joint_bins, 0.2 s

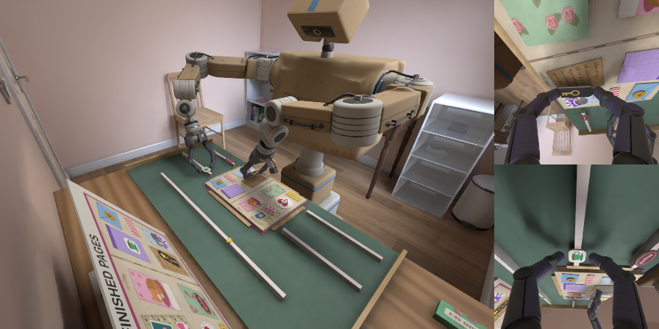R joints 99 48 -112 102 -52 16 -34, 400 -232 39, 0 43 -90, -100 1 0, 38, tips 0 -27 146, 0 27 147. L joints 92 3 -98 102 -57 0 -3, 296 -60 52, -8 -41 -91, 98 -19 0, 51, tips 0 34 146, 0 -33 146. Torso joints 449. Base. Camera 798 448 524, -58 -63 -52, -74 67 2

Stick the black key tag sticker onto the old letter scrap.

127 128 128 128 129 127 127 77 128 128 128 128 128 128 127 126 127 126 128 127 128 72 128 128 128 128 128 128 128 128 128 128
